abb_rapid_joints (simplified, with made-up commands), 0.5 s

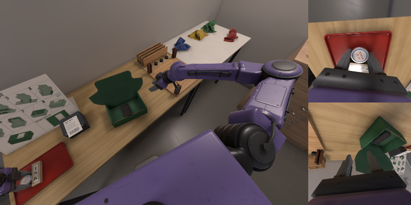R joints 109 75 55 119 -81 -39 10, 518 -229 168, 45 45 -77, -68 73 3, 46. L joints 82 93 68 95 -73 -71 -66, 370 553 19, 0 0 -100, 100 3 0, 50. Torso joints 773. Base. Camera 112 -31 695, 48 -24 -84, -45 -89 0
T_ROB_R: MoveAbsJ [109.2,74.8,55.3,118.8,-81.4,-39.3,9.6], v10, fine, tool0;
T_ROB_R: g_MoveTo 46.4;
T_ROB_L: MoveAbsJ [82.3,93.1,67.6,95.2,-73.1,-70.9,-65.8], v10, fine, tool0;
T_ROB_L: g_MoveTo 49.7;
Set_torso [773.3];
Set_base [0.0,0.0,0.0];

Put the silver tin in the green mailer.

T_ROB_R: MoveAbsJ [108.3,74.8,56.0,118.7,-81.7,-39.3,9.6], v10, fine, tool0;
T_ROB_L: MoveAbsJ [84.5,99.2,77.6,101.3,-67.7,-86.3,-60.6], v150, fine, tool0;
T_ROB_L: g_MoveTo 45.1;
Set_torso [775.0];
Set_base [-0.1,0.0,0.0];
